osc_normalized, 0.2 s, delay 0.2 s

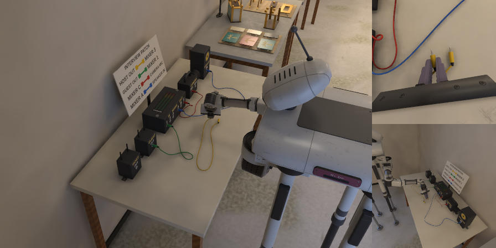R 608 -502 47, 14 -48 -86, -96 -28 1, 10. Base. Camera 105 1022 1361, 30 -70 -65, -92 -40 0

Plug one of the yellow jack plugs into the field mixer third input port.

[0.131, 0.125, 0.060, -0.003, 0.002, 0.410, 1.00, 0.000, 0.000, 0.000]
